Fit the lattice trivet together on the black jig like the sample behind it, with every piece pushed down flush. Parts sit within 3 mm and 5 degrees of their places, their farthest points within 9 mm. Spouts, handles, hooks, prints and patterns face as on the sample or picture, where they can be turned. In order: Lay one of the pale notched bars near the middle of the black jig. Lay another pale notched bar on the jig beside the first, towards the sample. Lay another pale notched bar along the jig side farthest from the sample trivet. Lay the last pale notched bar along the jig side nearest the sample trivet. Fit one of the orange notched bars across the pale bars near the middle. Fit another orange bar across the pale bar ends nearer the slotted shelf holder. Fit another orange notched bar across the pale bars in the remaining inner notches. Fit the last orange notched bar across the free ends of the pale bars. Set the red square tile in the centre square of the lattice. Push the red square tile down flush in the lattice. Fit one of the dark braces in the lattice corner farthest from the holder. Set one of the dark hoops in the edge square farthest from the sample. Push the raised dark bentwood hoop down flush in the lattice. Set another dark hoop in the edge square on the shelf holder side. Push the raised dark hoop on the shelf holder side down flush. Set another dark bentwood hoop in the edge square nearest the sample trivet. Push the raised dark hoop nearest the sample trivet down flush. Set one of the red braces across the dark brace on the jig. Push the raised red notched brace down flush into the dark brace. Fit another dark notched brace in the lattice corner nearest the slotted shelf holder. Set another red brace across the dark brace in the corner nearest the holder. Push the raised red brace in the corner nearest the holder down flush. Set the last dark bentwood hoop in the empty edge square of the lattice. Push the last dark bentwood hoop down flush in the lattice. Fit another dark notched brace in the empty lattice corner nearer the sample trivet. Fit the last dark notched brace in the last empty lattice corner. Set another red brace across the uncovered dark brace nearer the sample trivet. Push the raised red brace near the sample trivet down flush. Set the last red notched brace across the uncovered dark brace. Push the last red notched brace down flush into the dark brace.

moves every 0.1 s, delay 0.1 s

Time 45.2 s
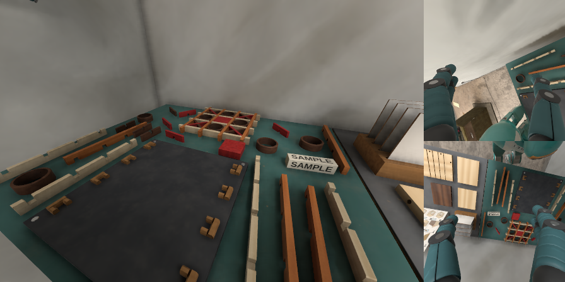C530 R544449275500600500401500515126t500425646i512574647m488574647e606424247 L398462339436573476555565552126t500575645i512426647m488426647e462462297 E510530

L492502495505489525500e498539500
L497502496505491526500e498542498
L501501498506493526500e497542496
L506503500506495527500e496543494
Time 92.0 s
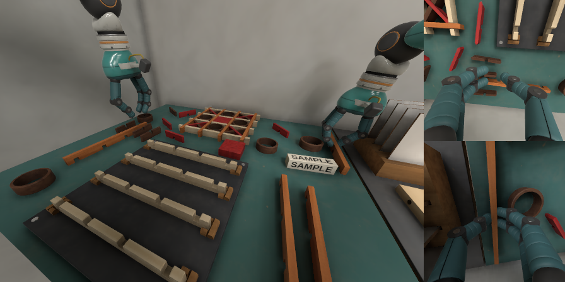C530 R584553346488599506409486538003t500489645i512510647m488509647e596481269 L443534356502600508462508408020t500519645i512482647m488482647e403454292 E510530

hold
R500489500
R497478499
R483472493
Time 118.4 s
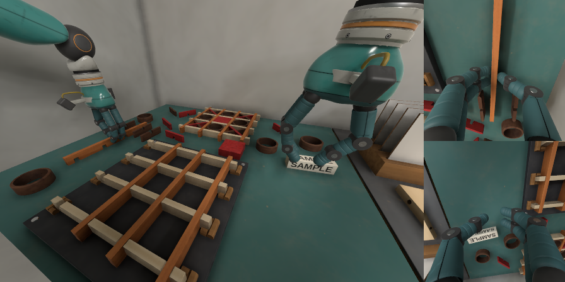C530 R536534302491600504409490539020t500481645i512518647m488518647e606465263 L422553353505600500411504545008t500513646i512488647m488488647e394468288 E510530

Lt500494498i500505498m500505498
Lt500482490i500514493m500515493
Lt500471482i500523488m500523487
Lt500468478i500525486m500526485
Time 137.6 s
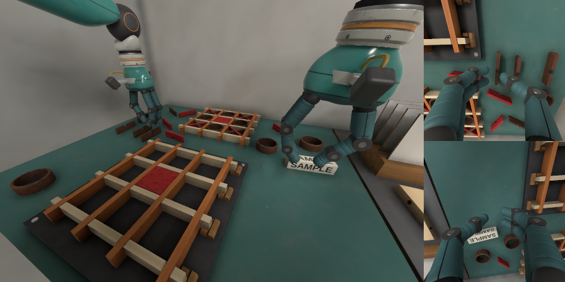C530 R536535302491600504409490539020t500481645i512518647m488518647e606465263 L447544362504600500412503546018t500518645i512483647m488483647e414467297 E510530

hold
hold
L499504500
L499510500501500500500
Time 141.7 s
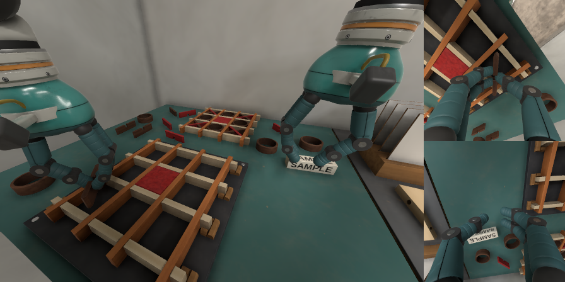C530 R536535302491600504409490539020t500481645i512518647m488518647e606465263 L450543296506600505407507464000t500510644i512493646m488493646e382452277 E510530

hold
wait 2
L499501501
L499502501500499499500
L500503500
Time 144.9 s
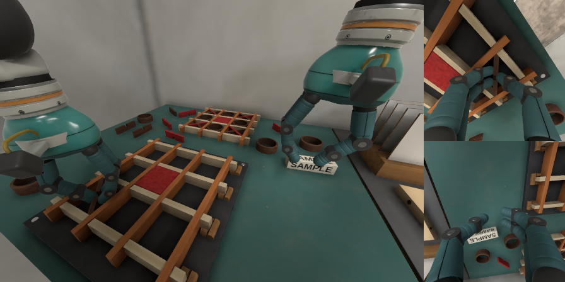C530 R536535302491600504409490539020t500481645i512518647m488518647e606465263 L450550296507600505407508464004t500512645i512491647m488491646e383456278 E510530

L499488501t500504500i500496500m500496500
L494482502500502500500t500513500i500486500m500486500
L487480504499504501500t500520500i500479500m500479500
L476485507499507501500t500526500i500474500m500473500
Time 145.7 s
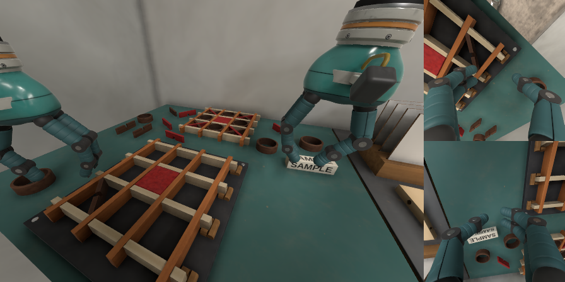C530 R536535302491600504409490539020t500481645i512518647m488518647e606465263 L431541302505600503402506482062t500540645i512461647m488461646e372450264 E510530

L462501511500511502500e491494483
L462502511500511502500e492496485
L463501512500511501500
L467504510499510501500
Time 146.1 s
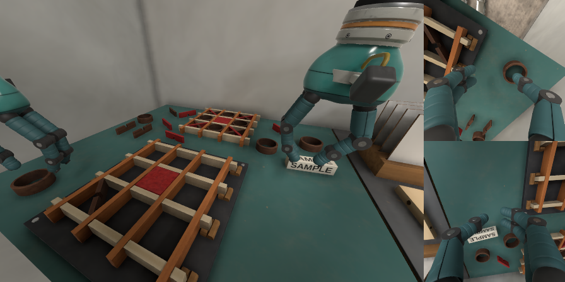C530 R536535302491600503409491539020t500481645i512518647m488518647e606465263 L414541306503600501400503499064t500541645i512460647m488460646e368448257 E510530

L472502509501509501500
L482506505501507501500
L491508503500504501500
L496506501
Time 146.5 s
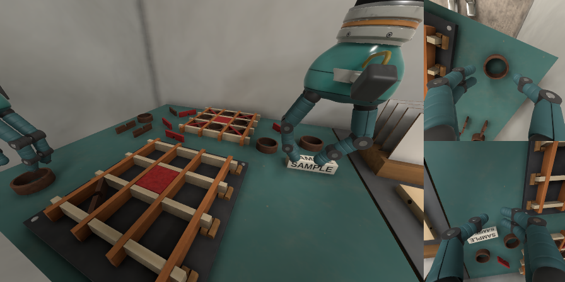C530 R536534302491600504409490539020t500481645i512518647m488518647e606465263 L406543309502600502400502509064t500541645i512460647m488460646e367449255 E510530

L499502500
hold
hold
L501504500
L501510500
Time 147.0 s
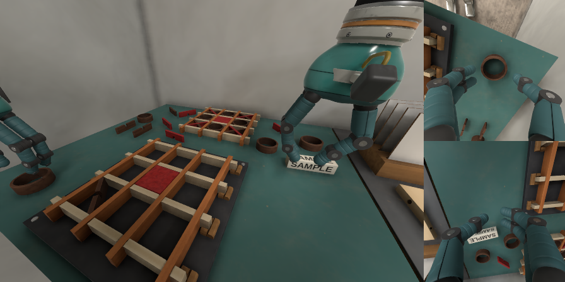C530 R536534302491600504409490539020t500481645i512518647m488518647e606465263 L406545309502600502400502509064t500541645i512460647m488460646e367449255 E510530

L500515500501500501500
L500516500
L500514499
L500511500
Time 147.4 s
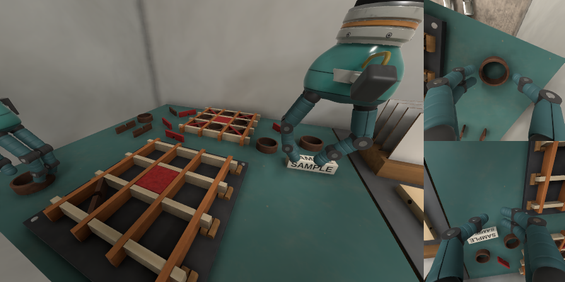C530 R536534302491600504409490539020t500481645i512518647m488518647e606465263 L406551309501600502400501509064t500541645i512460647m488460646e368451258 E510530

L500507500
hold
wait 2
Lt500495500i500505500m500505500
hold
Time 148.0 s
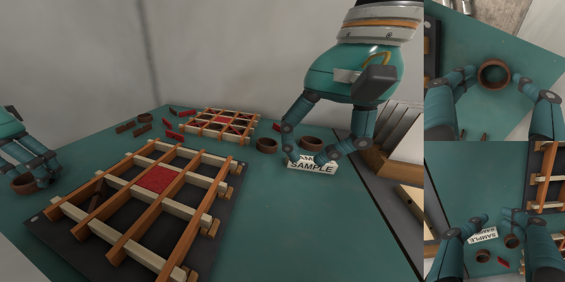C530 R536534302491600504409490539020t500481645i512518647m488518647e606465263 L406553309501600503400501509064t500541645i512460647m488460646e368452259 E510530

Lt500495500i500505500m500505500
Lt500495500i500505500m500505500
Lt500499500i500505500m500505500
Li500501500m500501500
Lt500486497i500510498m500510498
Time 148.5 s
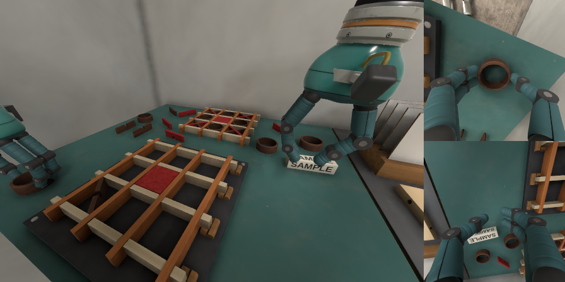C530 R536534302491600504409490539020t500481645i512518647m488518647e606465263 L406553309501600503400501509054t500537645i512466647m488466647e368452259 E510530

Lt500471492i500520495m500519496
Lt500463486i500527492m500527492
Lt500465487i500527492
Lt500465486i500529491m500529491
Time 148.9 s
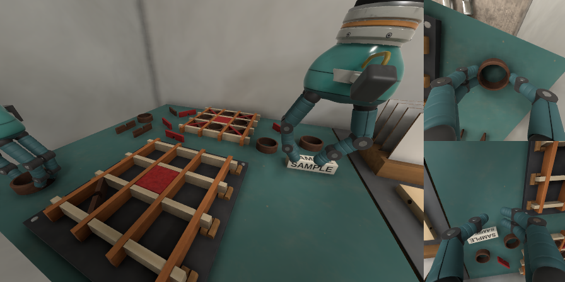C530 R536534302491600504409490539020t500481645i512518647m488518647e606465263 L406553309501600503400501509050t500533645i512466647m488467646e368452259 E510530

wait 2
L500489500
L503478499
L517474495
L533476489
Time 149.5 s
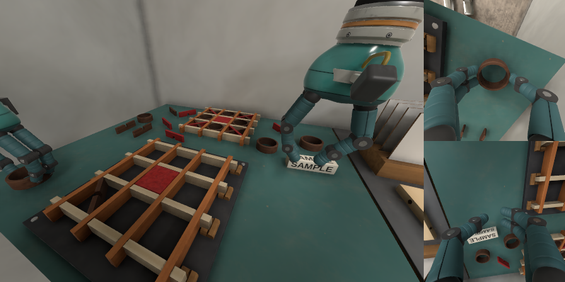C530 R536534302491600504409490539020t500481645i512518647m488518647e606465263 L407547308501600503400501509049t500533645i512466647m488467646e367450256 E510530

L545483485e509494513
L551491483e516495523
L554496482e518500528
L554499481e523503532
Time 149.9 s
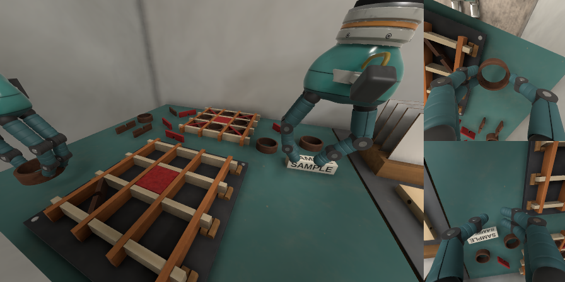C530 R536535302491600504409490539020t500481645i512518647m488518647e606465263 L427541302501600503400501509049t500533645i512466647m488467646e373449265 E510530

L553501481
L554499482
L553500482500500500500
L549501483
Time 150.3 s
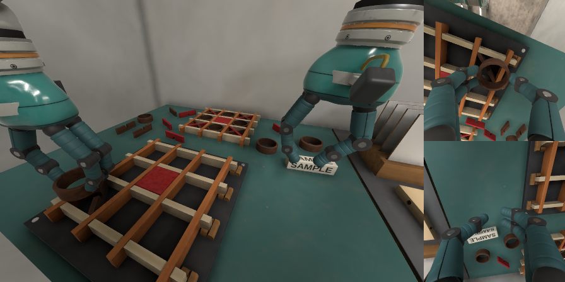C530 R536535302491600504409490539020t500481645i512518647m488518647e606465263 L451541294501600503400501509049t500533645i512466647m488467646e387451281 E510530

L536505488e533505525
L522509492
L510507496
hold
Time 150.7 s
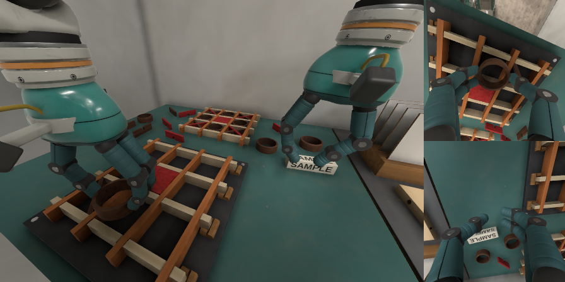C530 R536534302491600504409490539020t500481645i512518647m488518647e606465263 L465543289501600503400500509049t500533645i512466647m488467646e398453289 E510530

hold
hold
hold
L499501501500500499500
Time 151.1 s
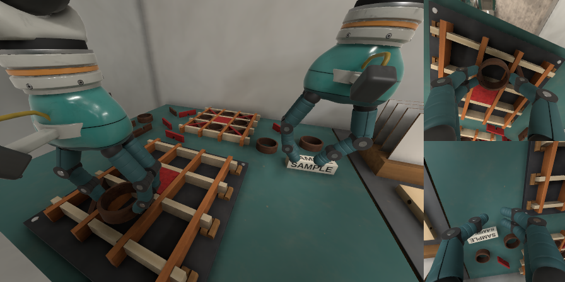C530 R536534302491600504409490539020t500481645i512518647m488518647e606465263 L465543289501600503400501509049t500533645i512466647m488467646e397453289 E510530

L499502501500500498500
L500504500
L500505500
L500505500
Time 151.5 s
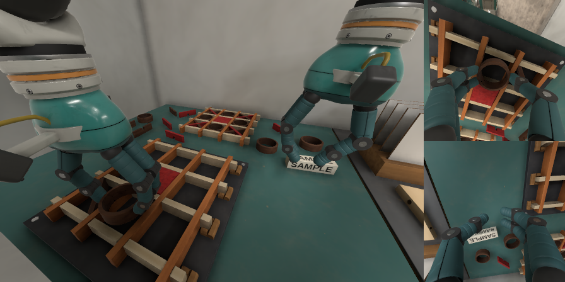C530 R536534302491600504409490539020t500481645i512518647m488518647e606465263 L465545289503600503400503509049t500533645i512466647m488467646e397454289 E510530

L500505500
L500506500
L500506500
hold
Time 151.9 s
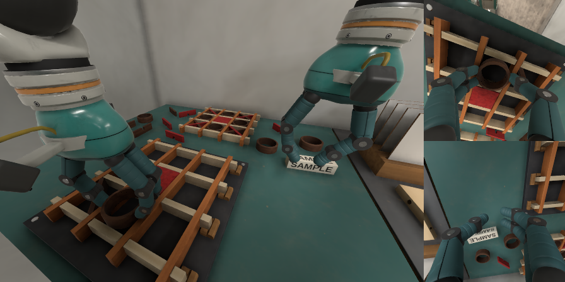C530 R536534302491600504409490539020t500481645i512518647m488518647e606465263 L465547289503600503400503509049t500533645i512466647m488467646e397456289 E510530

hold
Lt500473492i500523494m500523494
Lt500491498i500508499m500508499
Lt500501500i500499500m500499500
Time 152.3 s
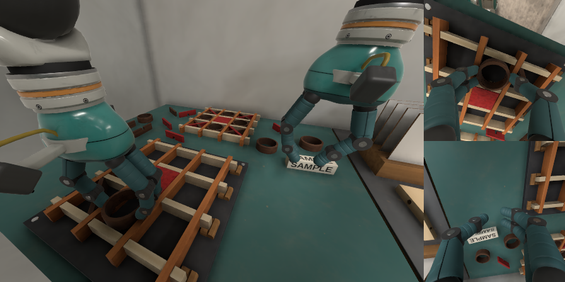C530 R536534302491600504409490539020t500481645i512518647m488518647e606465263 L465547289503600503400502509050t500533645i512466647m488466646e397456289 E510530

L500500501t500502500i500498500m500498500
L500497500t500503500i500497500m500497500
L500493500
L500491501500500501500
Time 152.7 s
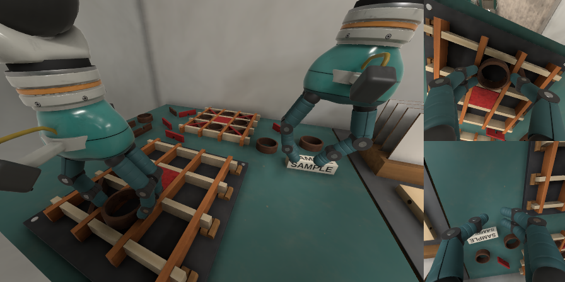C530 R536534302491600504409490539020t500481645i512518647m488518647e606465263 L465545289503600503400503509056t500537645i512463647m488463646e397455289 E510530

L501491501500500503500t500501500
hold
Lt500501501
Lt500501501
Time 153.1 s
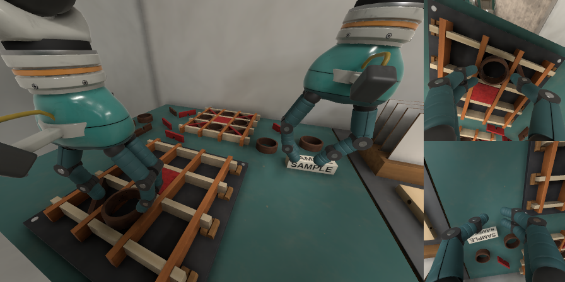C530 R536534302491600504409490539020t500481645i512518647m488518647e606465263 L466543290500600503400500509058t500538645i512463647m488463646e398453289 E510530

hold
Lt500496500i500504500m500504500
L500499499t500488500i500512500m500512500
L499499499499500501500t500488500i500512500
Lt500496499i500503499m500503499
Lt500485496i500512497m500512497
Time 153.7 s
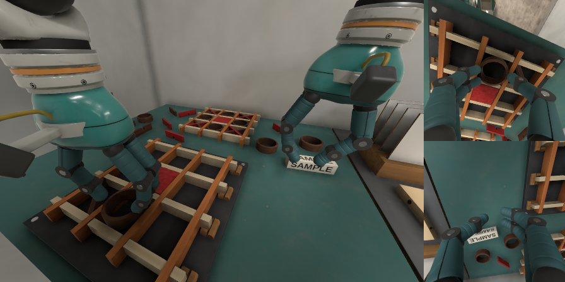C530 R536534302491600504409490539020t500481645i512518647m488518647e606465263 L465543289499600502400499509039t500528646i512472647m488472647e398453289 E510530

Lt500496499i500503499m500503499
Lt500487497i500511498m500510498
Lt500505502i500498502m500498502
Lt500505502
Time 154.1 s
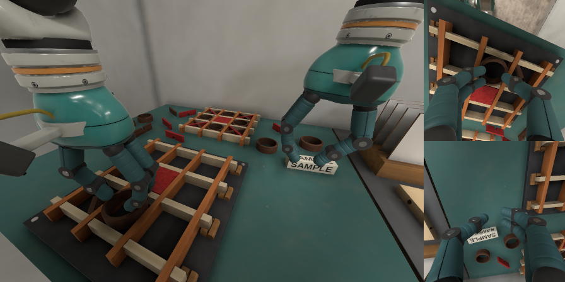C530 R536534302491600504409490539020t500481645i512518647m488518647e606465263 L465543289499600502400499509023t500519643i512479645m488479645e398453289 E510530

hold
Li500498500
L500502500
L500504500
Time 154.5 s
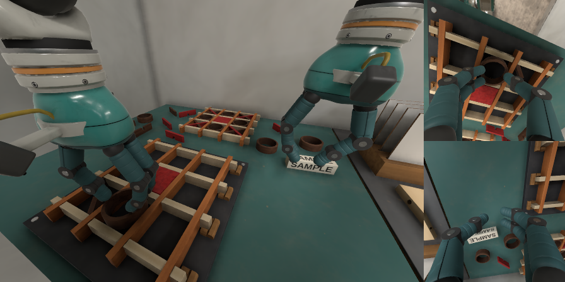C530 R536534302491600504409490539020t500481645i512518647m488518647e606465263 L465543290499600502400499509032t500525645i512476647m488476647e398453289 E510530

L500505500
L500505500
L500505500
L500505500
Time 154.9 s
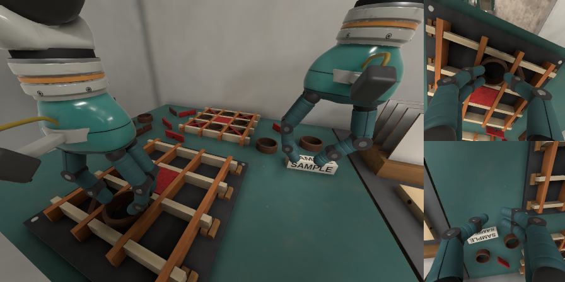C530 R536534302491600504409490539020t500481645i512518647m488518647e606465263 L465545290499600502400499509033t500525645i512476646m488476647e399455290 E510530

L500505500
L500505500
L500505500t500501500
L500506500m500499500
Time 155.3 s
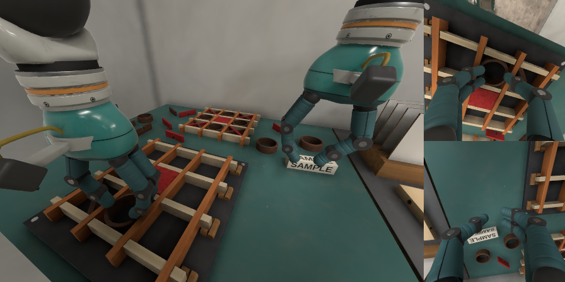C530 R536534302491600504409490539020t500481645i512518647m488518647e606465263 L465547290499600502400499509032t500525645i512476646m488476646e399456290 E510530

Li500499501
Lm500497501
Lt500499500i500497502
Lm500496501
hold
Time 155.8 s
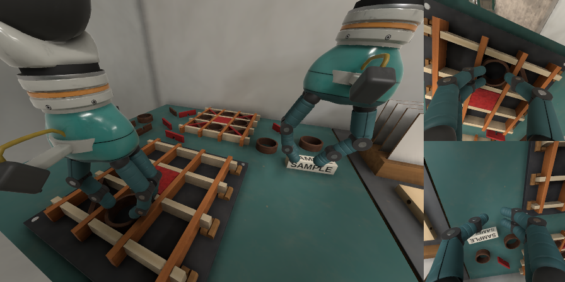C530 R536535302491600504409490539020t500481645i512518647m488518647e606465263 L466547290500600502400500509032t500526645i512477645m488477646e399456290 E510530

Li500496502m500495502
R501500502t500496500i500504500m500504500 L499503500
R506501509500498499500t500487500i500513500m500513500 L499491500i500495503m500495502
R513502518500496499500t500480500i500520500m500520500 L496478503m500495502
R522503528500494499500t500482500i500519500m500519500 L485472516i500499500m500499500
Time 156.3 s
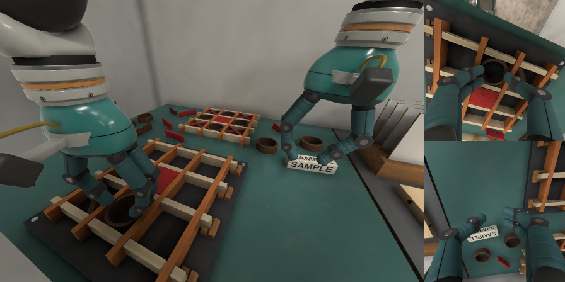C530 R539535306492600504407491537040t500470646i512528647m488528647e606465263 L465542290500600502400499509036t500525645i512473648m488473647e397453289 E510530

R529505537500493498500 L473474530i500502499m500502499e476480479
R532507542499492498500 L465481539e473485477
R533507544499492498500i500502500m500502500 L461488543i500502499e476493479
R533508544500492498500 L461493542500500500500m500501500e481498483
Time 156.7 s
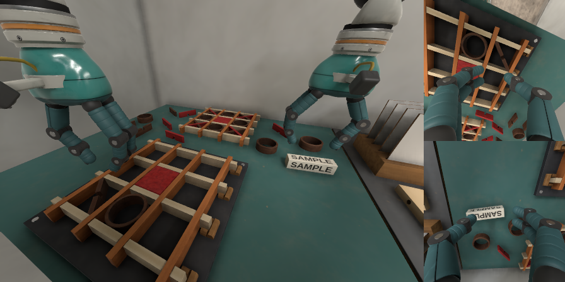C530 R552538324494600501404494526063t500459645i512540647m488540647e603468265 L450534305500600502400500509034t500525645i512474647m488474647e386448279 E510530

R533507544500491498500 L463495540
R533508543500491497500 L472502530
R530508541500492497500 L482507519
R522510530501494498500 L492505509
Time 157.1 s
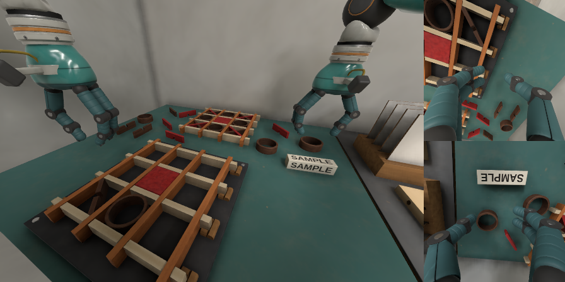C530 R566541342497600500401497513063t500459645i512540647m488540647e592472272 L438534319500600502400500509033t500525645i512475647m488475647e382449276 E510530

R514511517501496499500
R507507508
hold
L500501500
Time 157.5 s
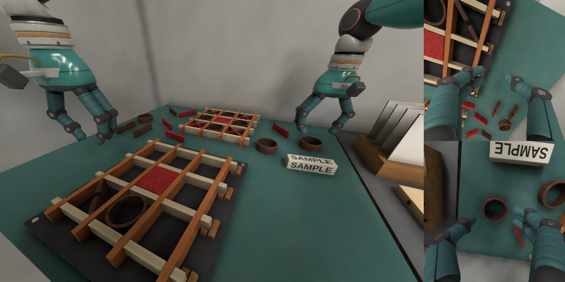C530 R570544347497600500401497510063t500459645i512540647m488540647e587475274 L437534319500600502400499509033t500525645i512475647m488475647e382449276 E510530

hold
R500501500
hold
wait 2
R499505500
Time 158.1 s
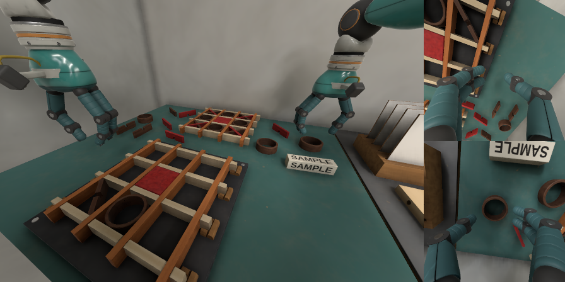C530 R570544347498600501401498510063t500459645i512540647m488540647e587475274 L437535319500600502400499509033t500525645i512475647m488475647e382449276 E510530

R499510500
R500515500 L500500500
R500518500
R499517500
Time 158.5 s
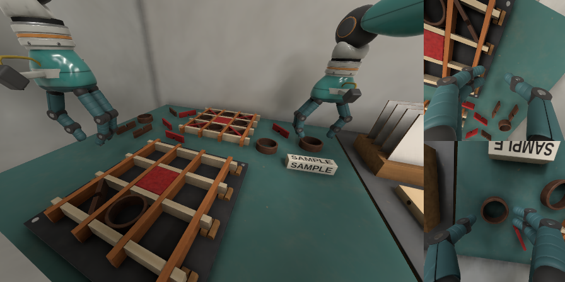C530 R569549347498600501401498510063t500459645i512540647m488540647e585478275 L437535319500600502400499509033t500525645i512475647m488475647e382449276 E510530

R500512500
R500506500
hold
hold
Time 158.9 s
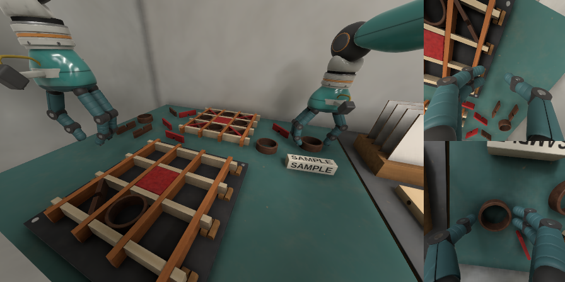C530 R569553347498600501401498510063t500459645i512540647m488540647e584480275 L437534319500600502400499509033t500525645i512475647m488475647e382449276 E510530

Rt500504500i500496500m500496500
Rt500505500i500495500m500495500
Rt500505500i500495500m500495500
Rt500505500i500495500m500495500
Rt500505500i500495500m500495500
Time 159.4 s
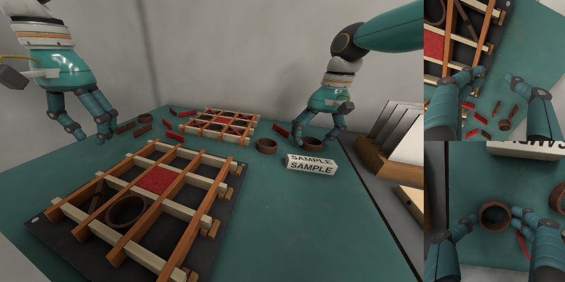C530 R569553347498600501401498510054t500464646i512535647m488535647e584480275 L437535319500600502400499509033t500525645i512475647m488475647e382449276 E510530

Rt500501500i500499500m500499500
Rt500514497i500490498m500490498
Rt500527492i500479495m500479495
Rt500536486i500472492m500472492
Ri500472492
Rt500536486i500470491m500471491
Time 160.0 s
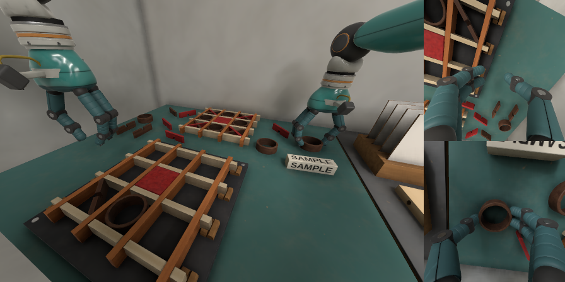C530 R569553347498600501401498510050t500467645i512534647m488534647e584480275 L437535319500600502400499509033t500525645i512475647m488475647e382449276 E510530

Rt500535487
hold
R500498500
R500488500
R497477498e509484500
R482473490e515480497
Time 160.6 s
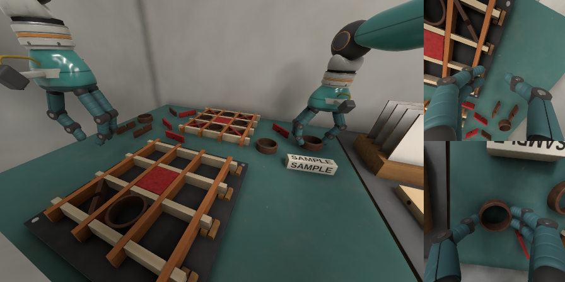C530 R569550347498600501401497510050t500467645i512534647m488534647e586477274 L437534319500600502400499509033t500525645i512475647m488475647e382449276 E510530

R465477479e516482494
R455485473e512487495
R450492470e505492498
R448499468e499497501
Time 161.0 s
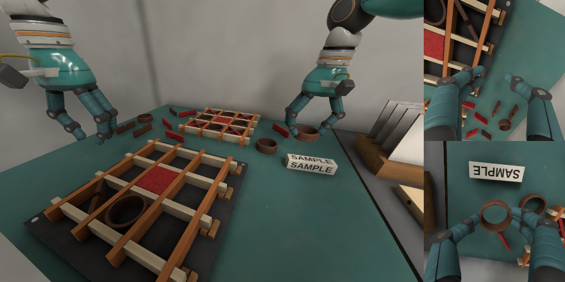C530 R554541338498600501401498510050t500467645i512534647m488534647e592471273 L437534319500600502400499509033t500525645i512475647m488475647e382449276 E510530

R447498469e494497504
R447500469e488498506
R447500468
R448498470
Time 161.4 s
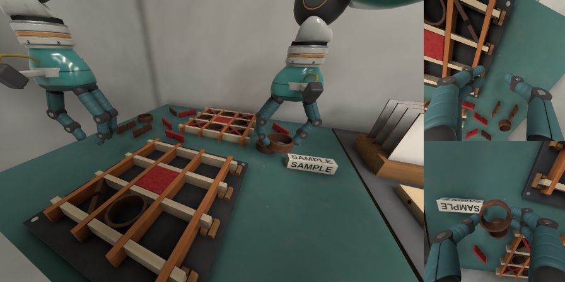C530 R531541323498600501401498510050t500467645i512534647m488534647e587469275 L437534319500600502400499509033t500525645i512475647m488475647e382449276 E510530

R447500469499500501500
R447500469
R448499469e470499510
R449500470e467499509
